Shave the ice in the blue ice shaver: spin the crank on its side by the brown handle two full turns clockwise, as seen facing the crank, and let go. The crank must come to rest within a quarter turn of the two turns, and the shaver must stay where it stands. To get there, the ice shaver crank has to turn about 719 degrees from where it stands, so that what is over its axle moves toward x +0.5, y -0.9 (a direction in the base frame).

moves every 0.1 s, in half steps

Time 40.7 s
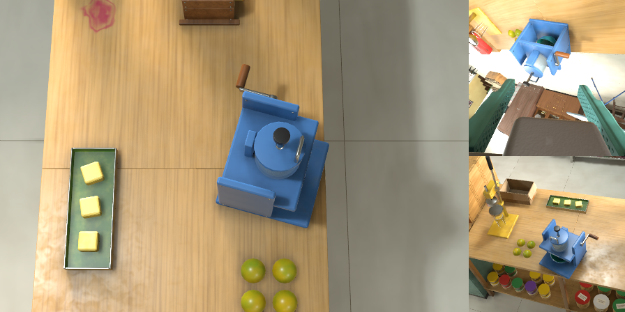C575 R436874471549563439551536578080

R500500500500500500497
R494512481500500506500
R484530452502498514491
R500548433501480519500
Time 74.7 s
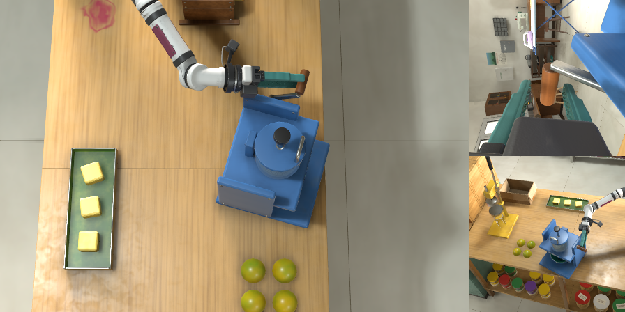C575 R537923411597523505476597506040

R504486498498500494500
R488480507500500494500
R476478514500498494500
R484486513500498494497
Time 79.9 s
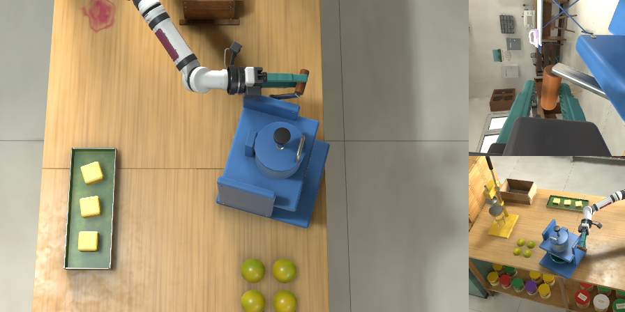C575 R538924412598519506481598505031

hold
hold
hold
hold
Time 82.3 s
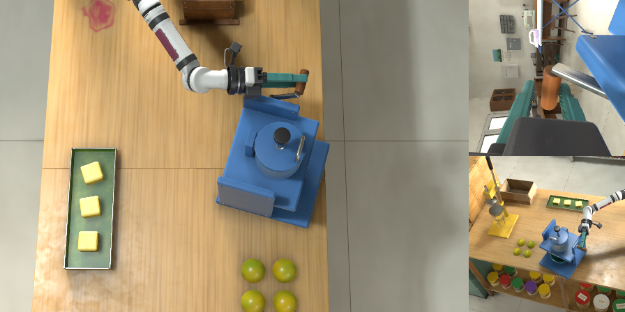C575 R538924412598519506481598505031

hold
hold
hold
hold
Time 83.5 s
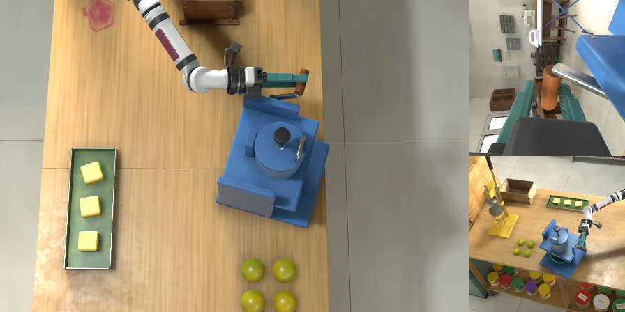C575 R538924412598519506481598505031

hold
hold
hold
hold
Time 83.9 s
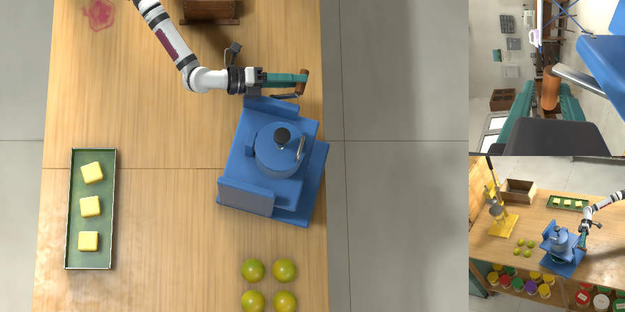C575 R538924412598519506481598505031

hold
hold
hold
hold
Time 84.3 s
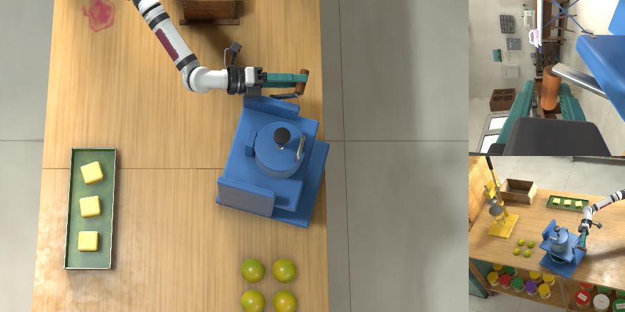C575 R538924412598519506481598505031

hold
hold
hold
hold
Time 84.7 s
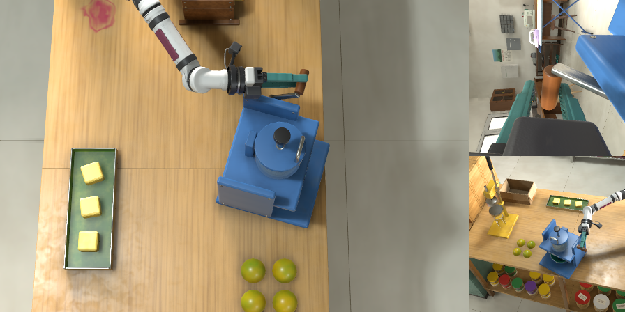C575 R538924412598519506481598505031

hold
hold
hold
hold
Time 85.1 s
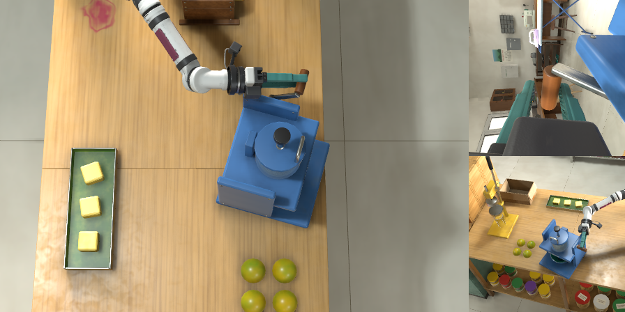C575 R538924412598519506481598505031

hold
hold
hold
R492494501
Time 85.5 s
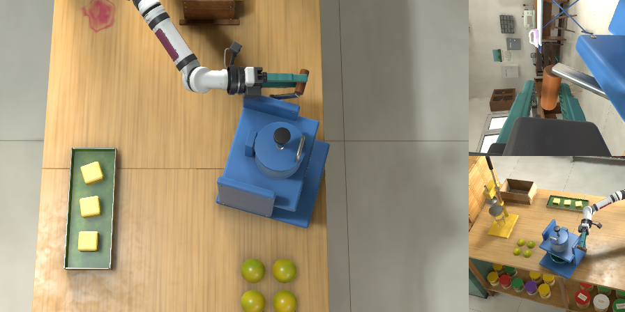C575 R538923412598519506481598505031

R483492505
R476490506499500498497
R476490506
R484494504
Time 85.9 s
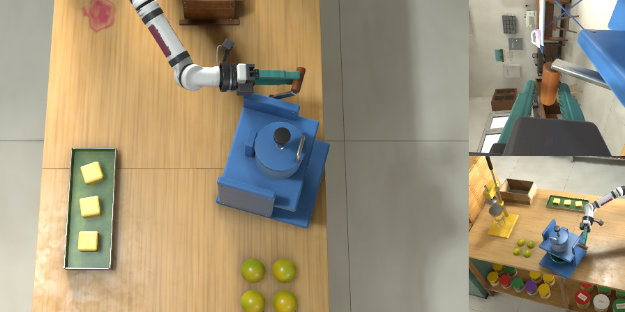C575 R534921413598518506482598505028

R497498503
R510500498
R518504497
R514502496
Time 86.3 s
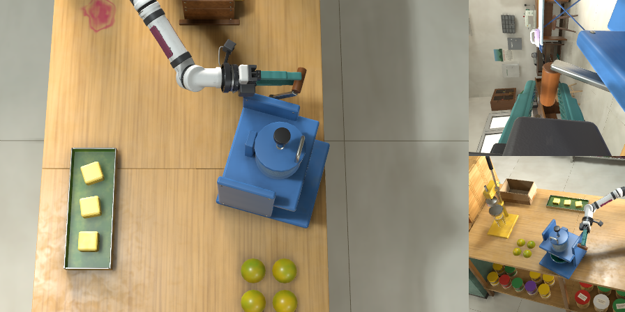C575 R535922412598518506482598505029

R508498499
hold
R503496501500500500497
R503496501499500498496
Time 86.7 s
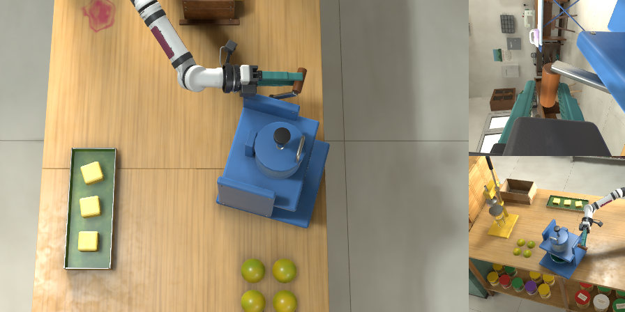C575 R536922412598519506481598505029

hold
R503494501501500497500
hold
hold
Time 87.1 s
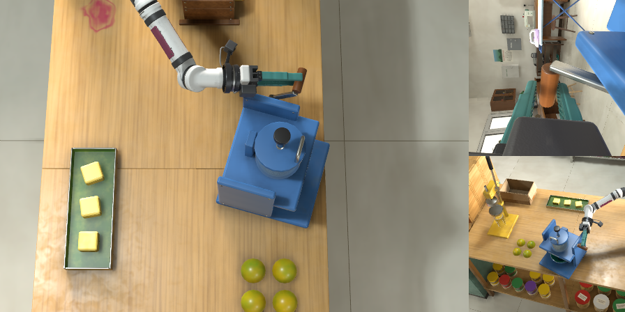C575 R536923412598519506481598505026

hold
hold
hold
hold
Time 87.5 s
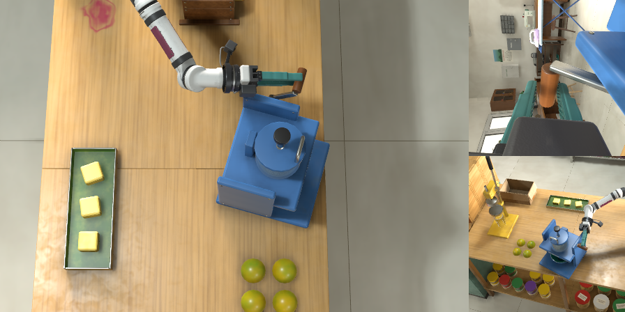C575 R536923412598519506481598505026

hold
hold
hold
hold
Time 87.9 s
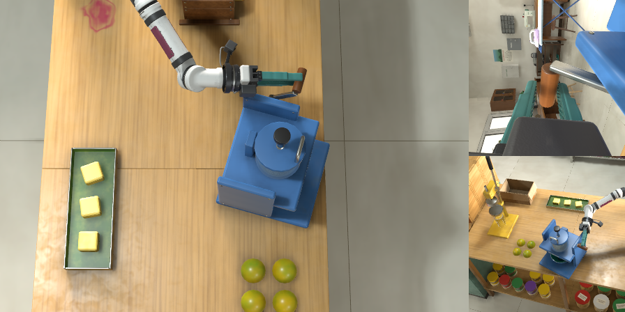C575 R536923412598519506481598505026

hold
hold
hold
hold
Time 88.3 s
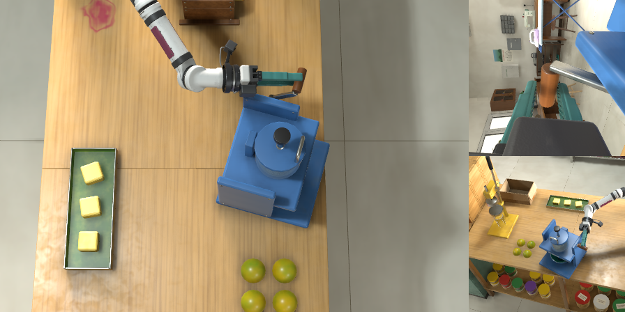C575 R536923412598519506481598505026

hold
hold
hold
hold
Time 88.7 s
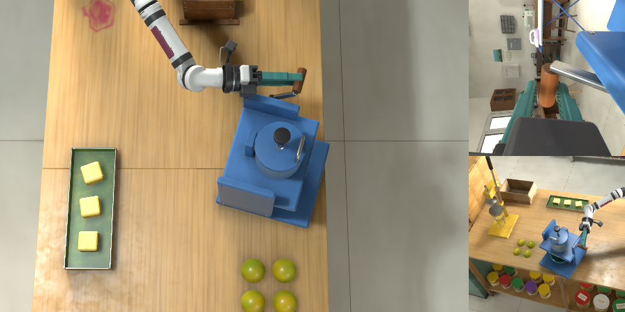C575 R536923412598519506481598505026

hold
hold
hold
hold
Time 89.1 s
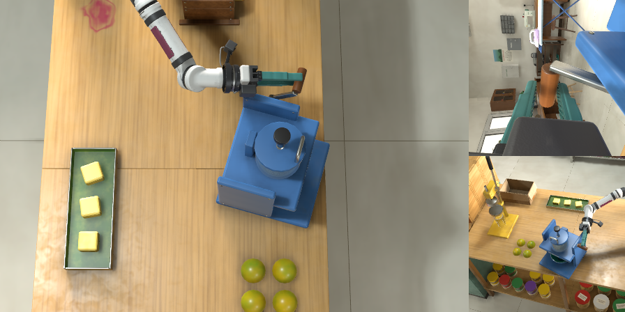C575 R536923412598519506481598505026

hold
hold
hold
hold
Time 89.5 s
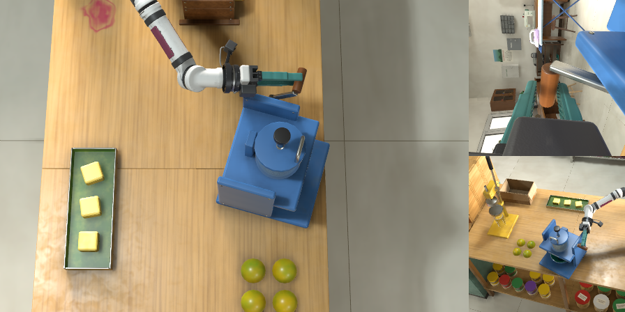C575 R536923412598519506481598505026

hold
hold
hold
hold
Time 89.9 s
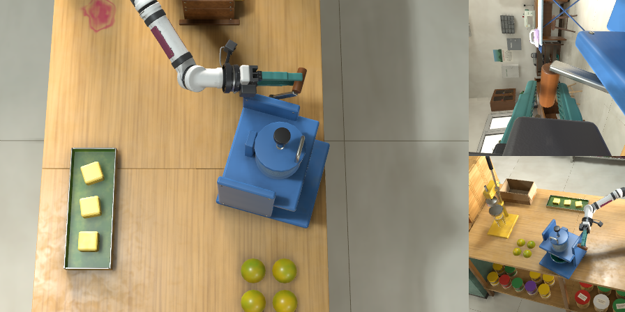C575 R536923412598519506481598505026

hold
hold
hold
hold
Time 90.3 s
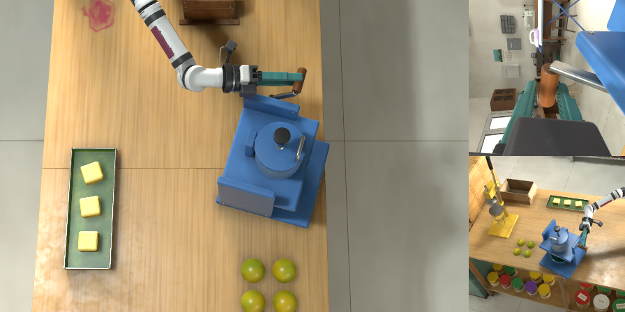C575 R536923412598519506481598505026

hold
hold
hold
hold
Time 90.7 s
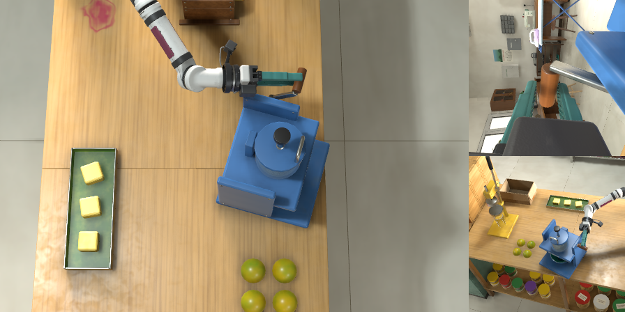C575 R536923412598519506481598505026

hold
hold
hold
hold
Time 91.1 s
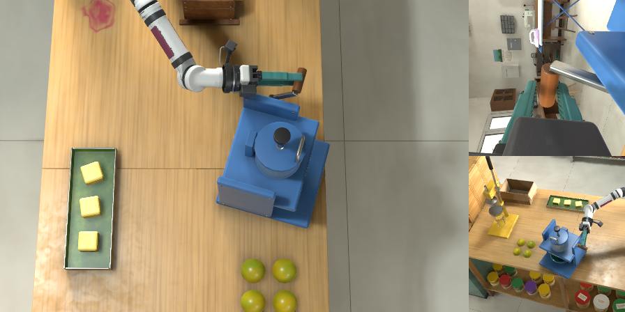C575 R536923412598519506481598505026

hold
hold
hold
hold
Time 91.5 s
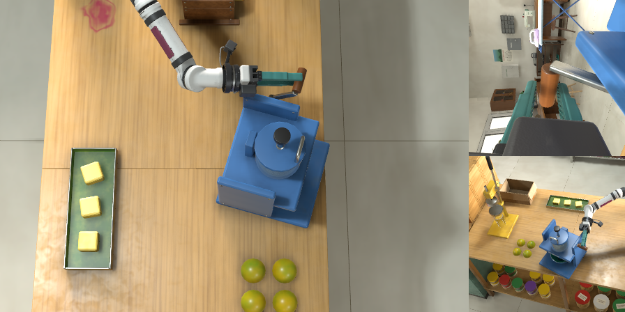C575 R536923412598519506481598505026

hold
hold
hold
hold
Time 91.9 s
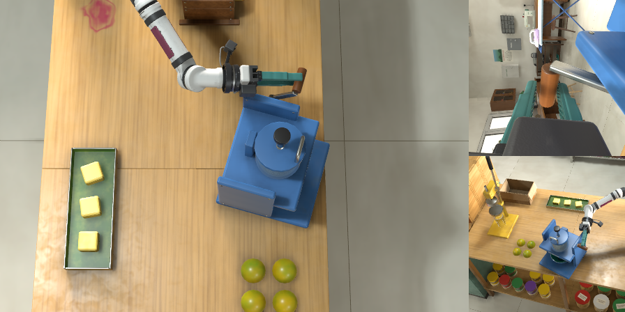C575 R536923412598519506481598505026

hold
hold
hold
hold
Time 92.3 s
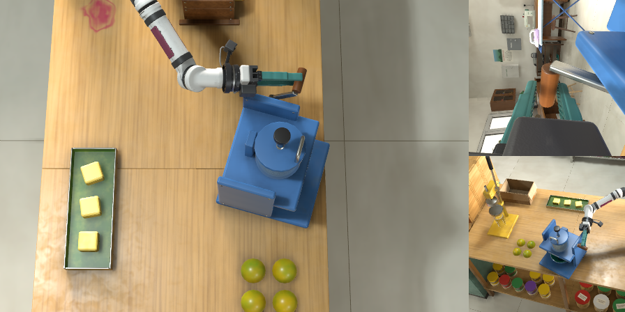C575 R536923412598519506481598505026

hold
hold
hold
hold
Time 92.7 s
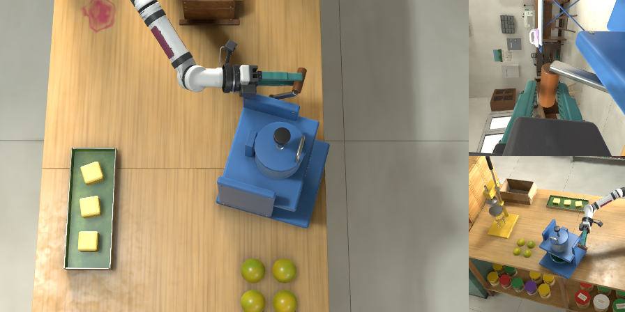C575 R536923412598519506481598505026

hold
hold
hold
hold
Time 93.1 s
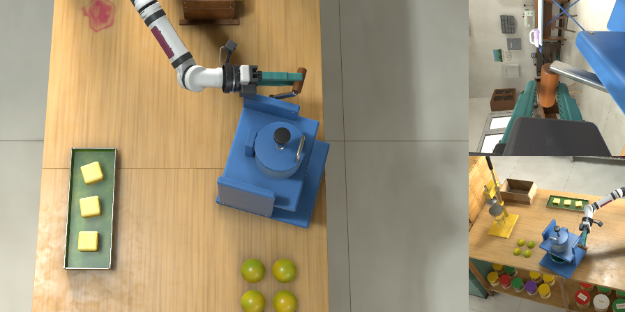C575 R536923412598519506481598505026

hold
hold
hold
hold
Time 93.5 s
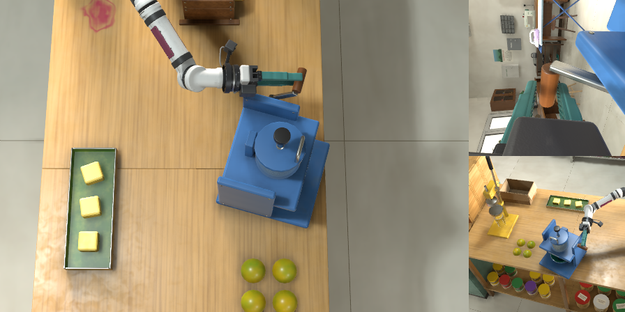C575 R536923412598519506481598505026

hold
hold
hold
hold
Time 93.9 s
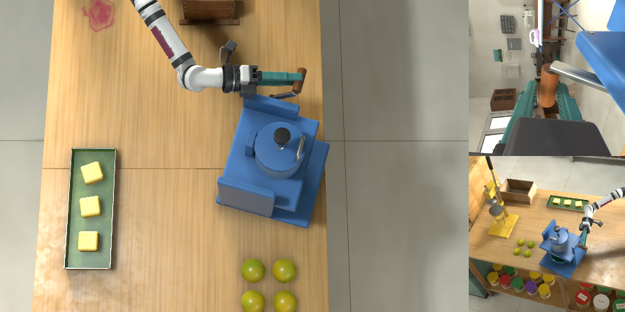C575 R536923412598519506481598505026

hold
hold
hold
R503494501499500498507
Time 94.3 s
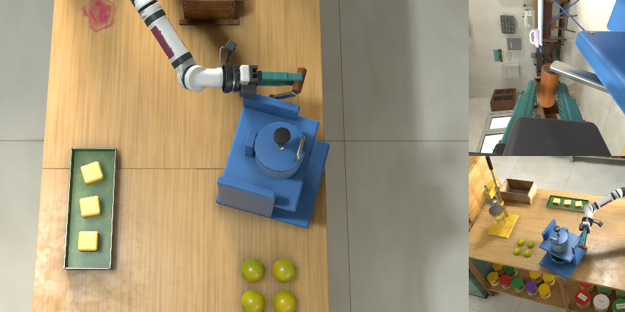C575 R536923412598519506481598505026

hold
hold
hold
R507504497
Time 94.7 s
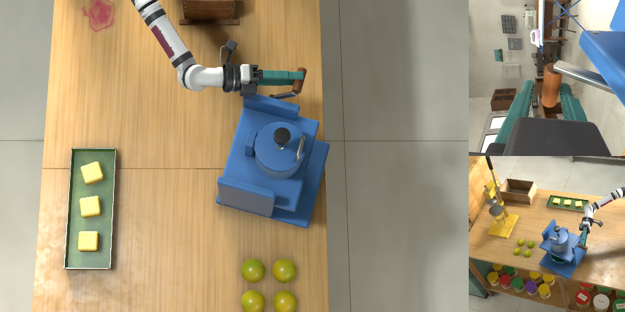C575 R536922412598518506482598505033

R521512493
R523512493
R513508495
R504502498
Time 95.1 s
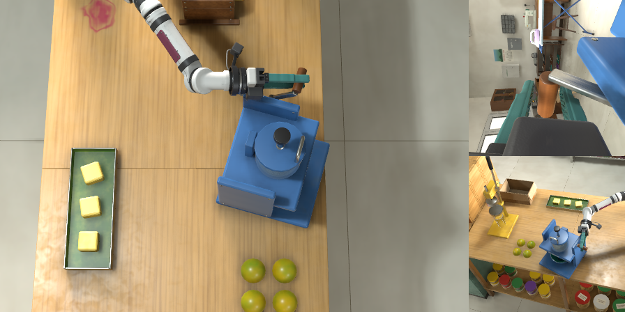C575 R540924411598518506482598505033

hold
R500500500500500500497
R500500500500500500496
hold
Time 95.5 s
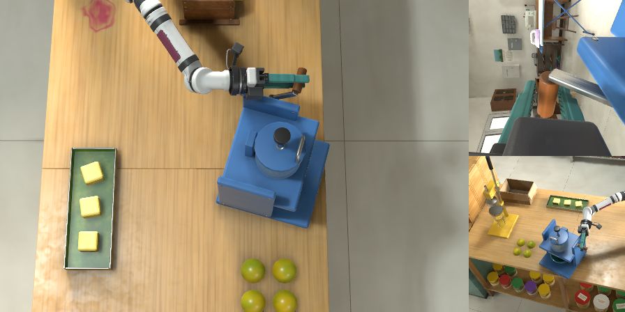C575 R540924411598518506482598505029

R500500500500500500497
hold
R500500500500500500497
hold
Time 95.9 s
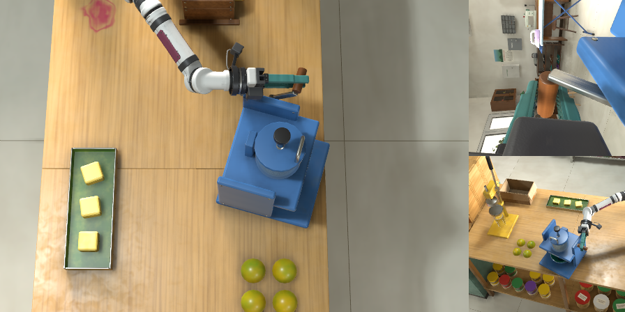C575 R540924411598518506482598505023

R500500500500500500497
hold
R500498500
hold
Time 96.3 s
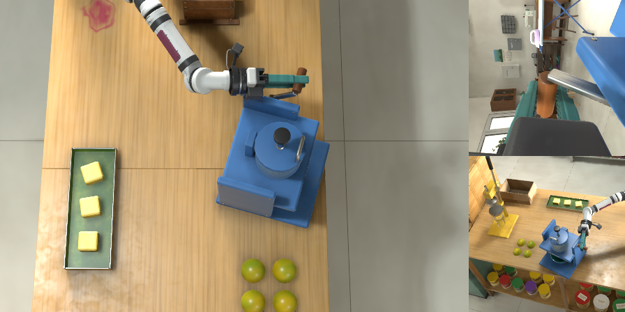C575 R540924411598518506482598505022

hold
hold
hold
R500496500
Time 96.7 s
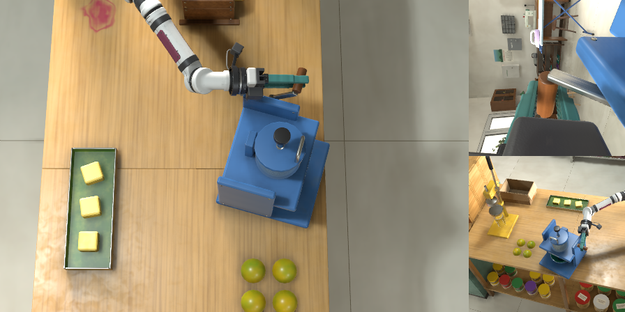C575 R540924411598518506482598505022

hold
hold
R478486505
R453478511
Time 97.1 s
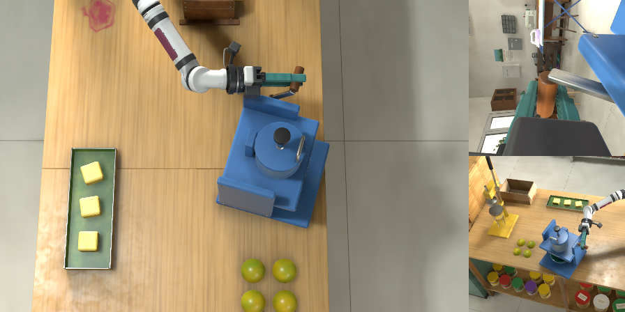C575 R536922412598518506482598505022

R425482518
R407492526
R402512526
R409530525
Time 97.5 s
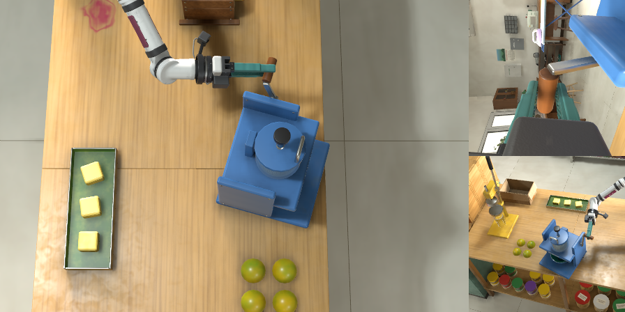C575 R518921417598517505483598505022

R420550522
R434562519
R455570512
R473570507
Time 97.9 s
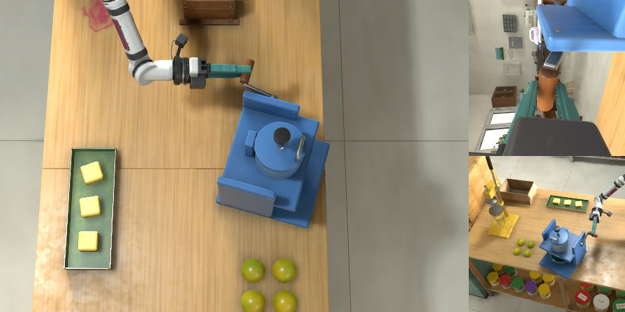C575 R505933421598517506483598505022

R487562505
R494546502
R498526501
hold
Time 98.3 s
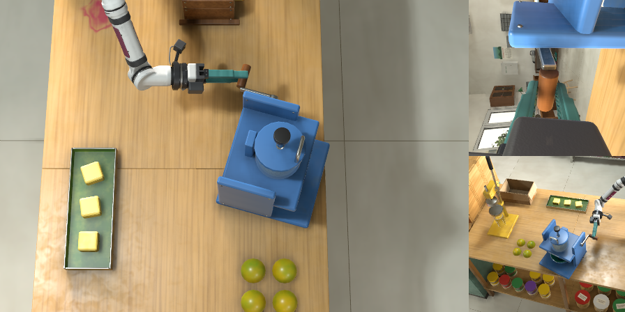C575 R504941421598517506483598505022

hold
hold
R500502500500500500518
hold
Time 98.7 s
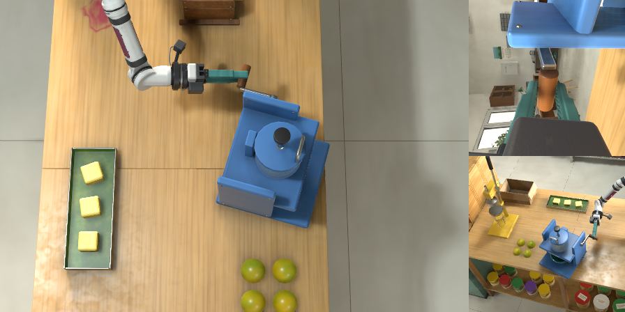C575 R504941421598517506483598505027

hold
hold
hold
hold
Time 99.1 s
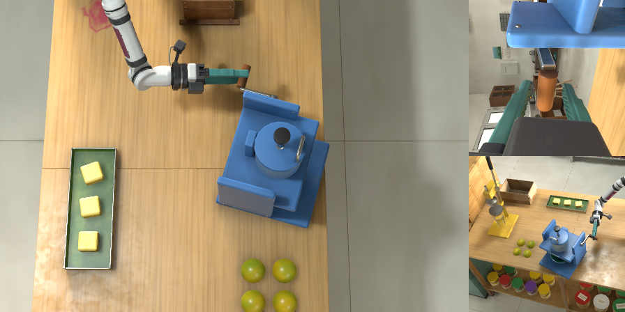C575 R504941421598517506482598505040

R491498499500504504510
R473494498498512510500
R460488502498520516500
R454484508498524520500
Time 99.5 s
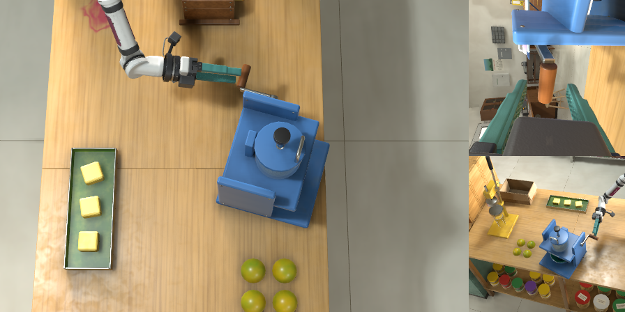C575 R498939421596526495475596506050

R454478519497526523500
R460472528497528523500
R470472532496526521500
R478476531497522519500
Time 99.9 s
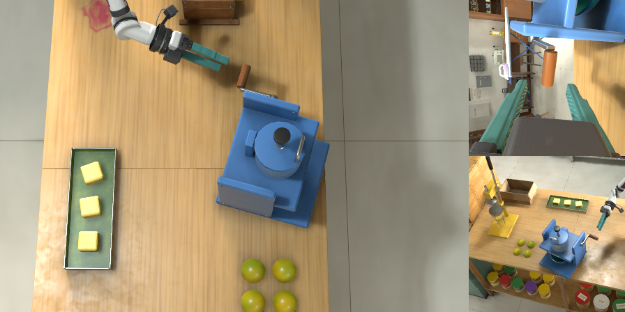C575 R490934427588540475461592510050

R486484523499514513500
R494492511500506506500
hold
hold
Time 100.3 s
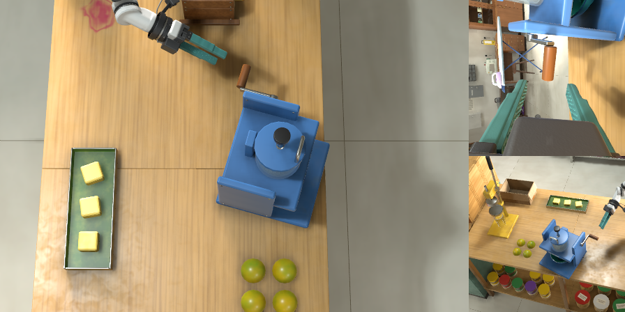C575 R488932429585544471458590512050

hold
hold
hold
hold
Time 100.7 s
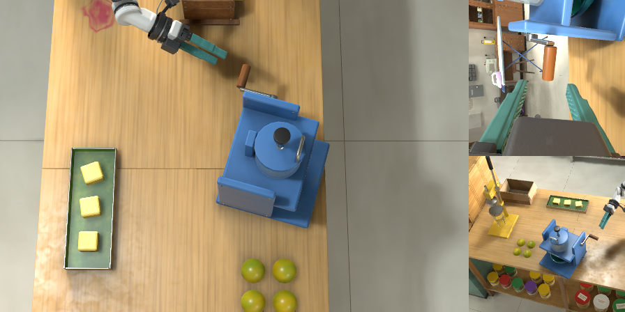C575 R488932429585544471458590512050

R500502500
hold
hold
hold
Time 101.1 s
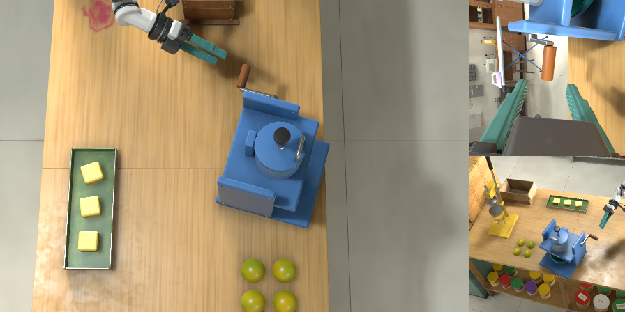C575 R488933429585544471458590512050

hold
hold
hold
hold
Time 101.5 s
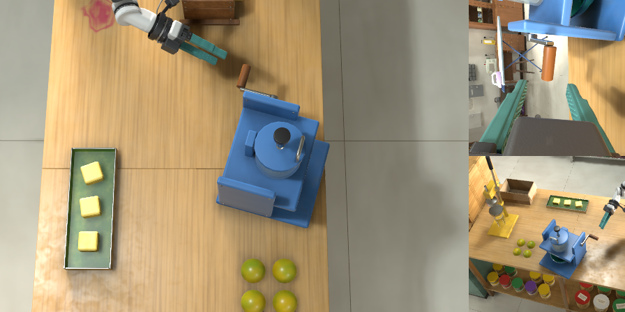C575 R488933429585544471458590512050

hold
hold
hold
hold
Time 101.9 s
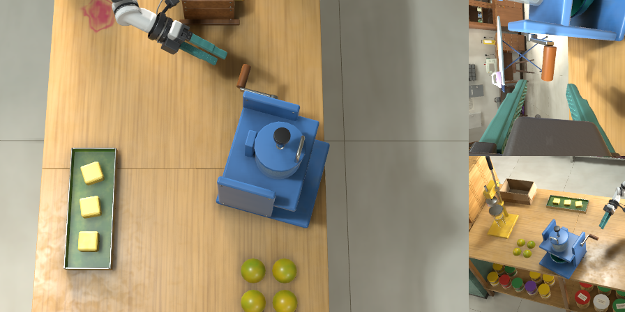C575 R488933429585544471458590512050

hold
hold
hold
hold
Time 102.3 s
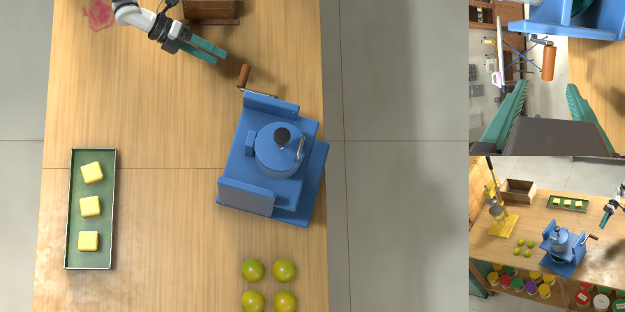C575 R488933429585544471458590512050

done
